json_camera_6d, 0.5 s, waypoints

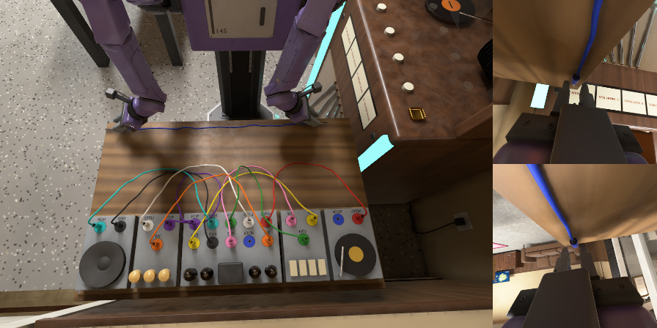R -442 -134 875, -78 26 57, 4 93 -37, 22. L 239 -157 896, 69 24 68, -4 -93 37, 22. Base. Camera 802, 2 -37 -93
{"right": {"position": [-0.442, -0.134, 0.875], "rotation": [0.629, 0.264, 0.732, 0.042, 0.928, -0.371], "gripper": 0.022}, "left": {"position": [0.239, -0.157, 0.896], "rotation": [-0.721, 0.284, 0.632, -0.041, -0.928, 0.369], "gripper": 0.022}, "base": [0.000, 0.000, 0.000]}

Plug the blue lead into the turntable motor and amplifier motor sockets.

{"right": {"position": [-0.442, -0.126, 0.889], "rotation": [0.636, 0.265, 0.725, 0.040, 0.927, -0.373], "gripper": 0.022}, "left": {"position": [0.239, -0.150, 0.910], "rotation": [-0.723, 0.280, 0.632, -0.039, -0.929, 0.367], "gripper": 0.022}, "base": [0.000, 0.000, 0.001]}
